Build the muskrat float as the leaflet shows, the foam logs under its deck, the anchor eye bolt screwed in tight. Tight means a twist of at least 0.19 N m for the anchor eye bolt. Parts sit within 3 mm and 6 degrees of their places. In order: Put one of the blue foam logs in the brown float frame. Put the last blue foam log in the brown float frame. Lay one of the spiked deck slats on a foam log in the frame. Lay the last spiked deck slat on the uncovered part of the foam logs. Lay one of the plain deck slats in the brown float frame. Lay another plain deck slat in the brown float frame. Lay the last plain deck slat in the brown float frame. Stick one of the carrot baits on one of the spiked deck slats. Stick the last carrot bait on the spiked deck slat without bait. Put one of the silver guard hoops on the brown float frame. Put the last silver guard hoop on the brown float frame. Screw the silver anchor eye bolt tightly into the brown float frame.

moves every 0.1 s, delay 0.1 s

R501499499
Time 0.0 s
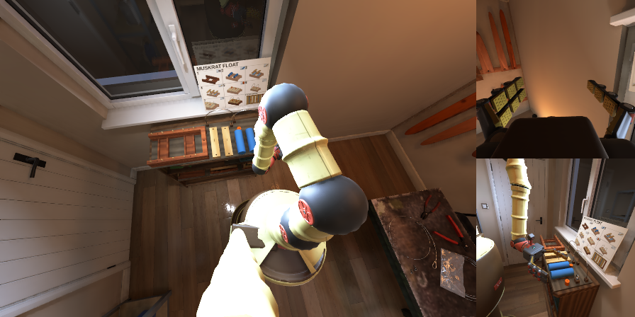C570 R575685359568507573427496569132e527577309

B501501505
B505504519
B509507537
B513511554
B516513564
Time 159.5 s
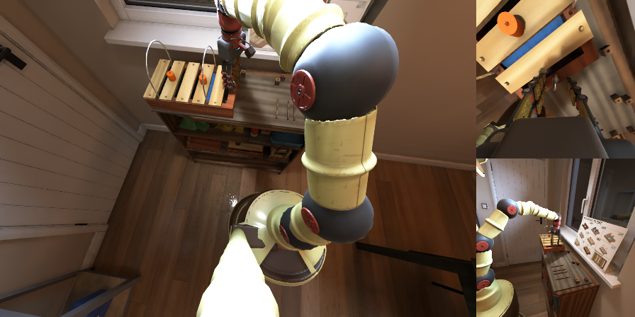C570 R496627385500600500547500588045e532537289

R501498499501440500500
R501498498500441500500
R501498499500441500500
R501499499500440500500
R501498499500440501500
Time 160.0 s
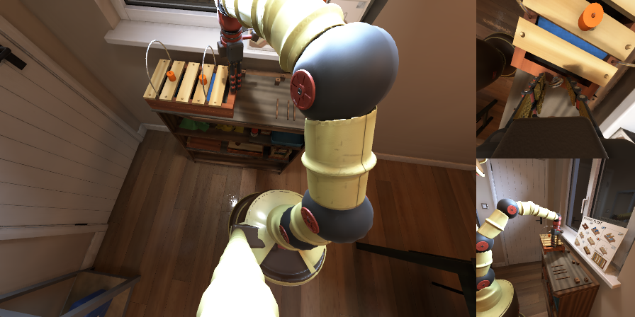C570 R496627385500600500448500585045e532537288

R501498498500440501500
R501498499501440501500
R501498499501440500500
R501498499501453500500
R500498499500475500500
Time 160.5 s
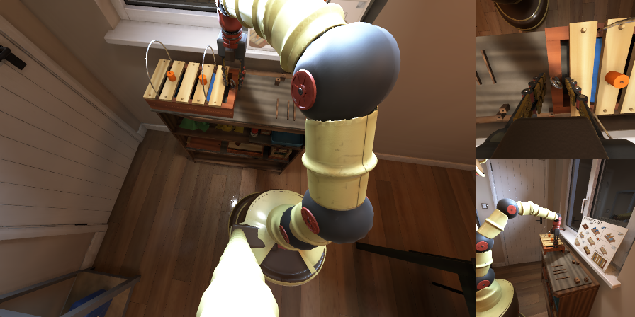C570 R496627385500600500400500507045e532537288

hold
hold
R501498498500501500466
hold
hold
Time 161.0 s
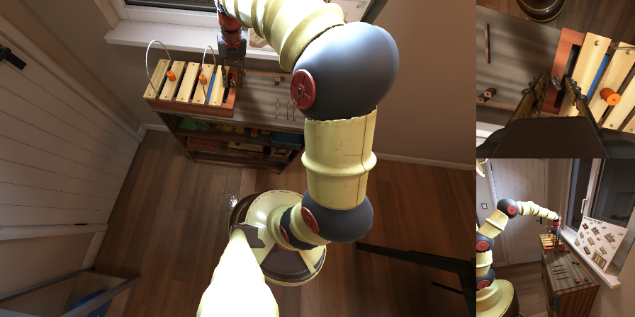C570 R496627385500600500401500485045e532537288

R501499499
hold
hold
Re500507502
hold
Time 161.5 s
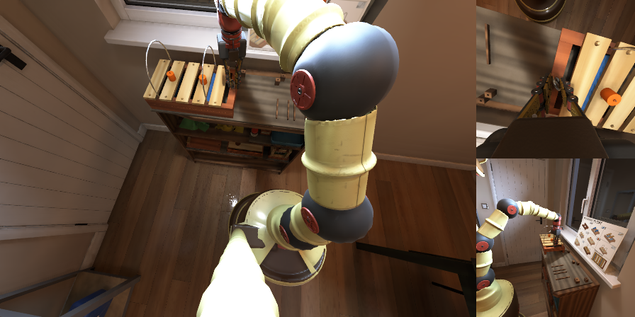C570 R496627385500600500401500485013e532538288

R501497499500500500497
hold
hold
R501498499
R501498499501512500500
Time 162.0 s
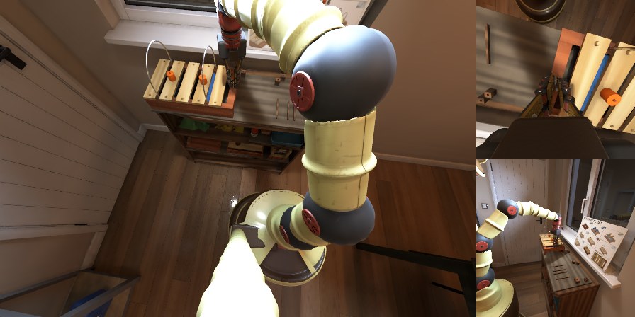C570 R496627385500600500401500485009e532538288

R501498499501535500500
R501498499500553500500
R501498499500559501500
R501498499500560500500
R501498499500560500500
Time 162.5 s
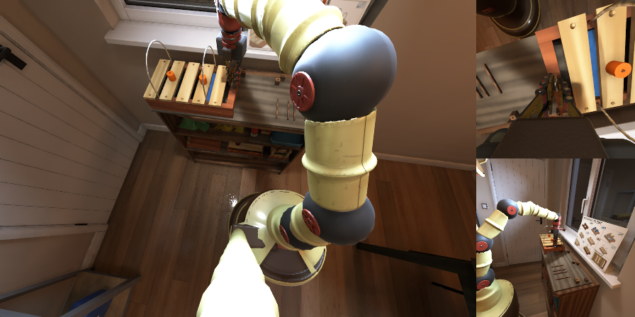C570 R496627385500600500411500545009e532538288

R501498499500560500500
R502498499500560500500
R502498499500560500500
R501498499500560500500
R501498499500560500505
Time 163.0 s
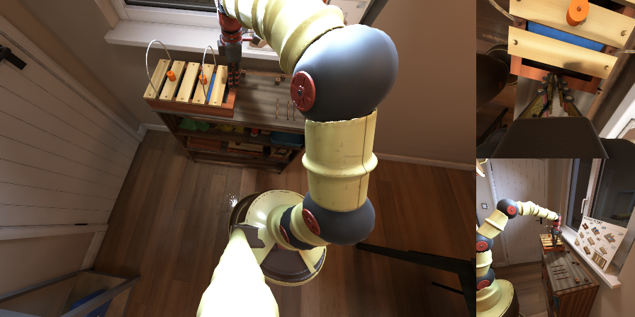C570 R496627385500600500494500600009e532538288

R501498499500560500500
R501498499500560500500
R501498499500560500500
R501498500500560500505
R501498500500560500500
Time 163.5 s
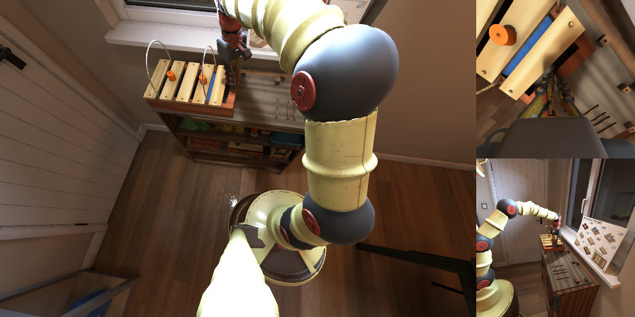C570 R496627385500600500584500555011e532538288

R501498499500560500496
R502498499500560500500
R502498499500560500500
R502498498500560500500
R502498498500560500500
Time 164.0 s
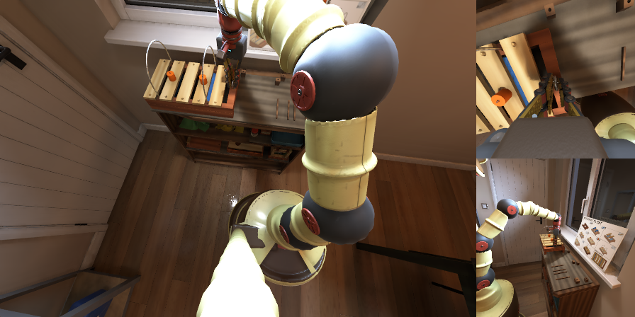C570 R496627385500600500584500446011e532537288

R501498498500560500500
R501498498500560500500
R501498498500560500500
R501498498500560500500
R501498498500560500500
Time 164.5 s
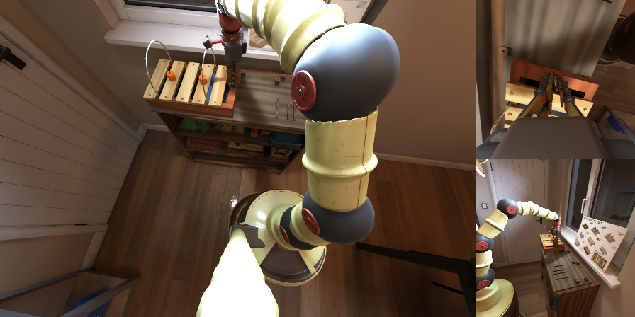C570 R496627385500600500506500400011e532537288

R501498498500560500500
R501498499500560500500
R501498499500548500500
R501498499500525500500
Re498508505
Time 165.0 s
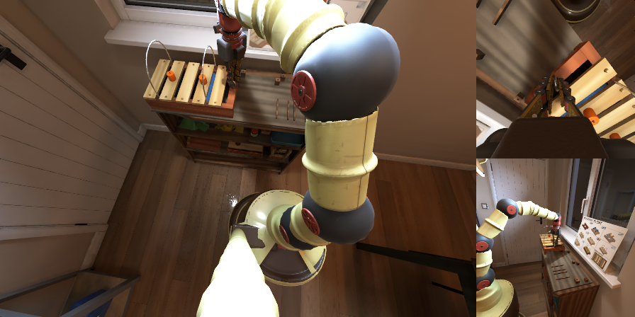C570 R496627385500600500417500445011e532537288

R501498499500501500500
hold
hold
R501498499500500500534
hold
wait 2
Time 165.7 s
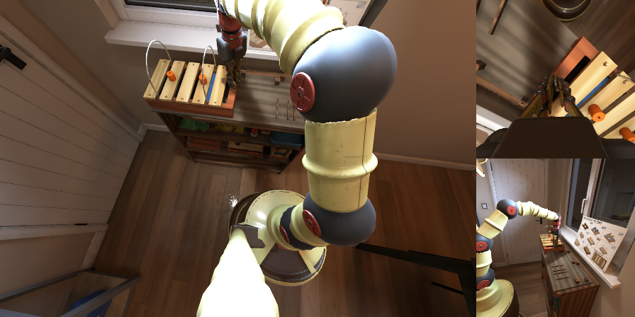C570 R496627385500600500415500447011e532538288

hold
hold
hold
hold
hold
